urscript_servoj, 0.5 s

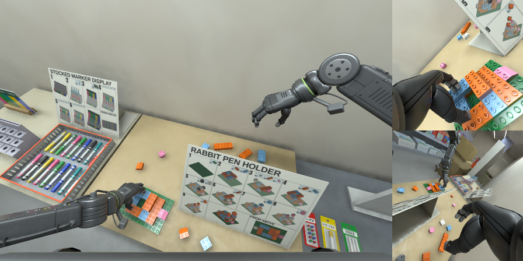R joints 70 66 -64 108 112 -74 -48, 447 -223 333, 0 0 -100, 7 100 0, 51, tips 13 8 105, 20 71 105, 6 71 105, -8 34 55, -18 33 50. L joints 18 74 -76 129 0 -42 66, 296 229 58, -5 1 -100, -92 40 5, 48, tips 12 -8 105, 19 -68 105, 5 -68 105, -8 -34 55, -18 -33 50. Torso joints 819. Base. Head 0 52. Camera 124 -1 703, 62 0 -78, 0 -100 0
servoj([1.2218, 1.1535, -1.1102, 1.8845, 1.9494, -1.2964, -0.8316]) # right
rq_move(93) # right
set_thumb([0.013, 0.008, 0.105]) # right
set_index([0.020, 0.071, 0.105]) # right
set_middle([0.006, 0.071, 0.105]) # right
set_ring([-0.008, 0.034, 0.055]) # right
set_little([-0.018, 0.033, 0.050]) # right
servoj([0.3127, 1.2927, -1.3330, 2.2559, 0.0072, -0.7255, 1.1594]) # left
rq_move(103) # left
set_thumb([0.012, -0.008, 0.105]) # left
set_index([0.019, -0.068, 0.105]) # left
set_middle([0.005, -0.068, 0.105]) # left
set_ring([-0.008, -0.034, 0.055]) # left
set_little([-0.018, -0.033, 0.050]) # left
set_torso([0.819])
set_base([0.000, 0.000, 0.0000])
set_head([-0.0001, 0.9003])

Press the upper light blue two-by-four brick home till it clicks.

servoj([1.2240, 1.1541, -1.1091, 1.8857, 1.9507, -1.2984, -0.8295]) # right
rq_move(92) # right
set_index([0.020, 0.072, 0.105]) # right
set_ring([-0.008, 0.034, 0.056]) # right
set_little([-0.018, 0.033, 0.049]) # right
servoj([0.3374, 1.3102, -1.3363, 2.3041, 0.0802, -0.7792, 1.1137]) # left
rq_move(68) # left
set_thumb([0.012, -0.007, 0.105]) # left
set_index([0.022, -0.078, 0.106]) # left
set_middle([0.006, -0.080, 0.107]) # left
set_little([-0.017, -0.032, 0.050]) # left
set_base([0.000, 0.000, 0.0003])
set_head([0.0028, 0.9031])
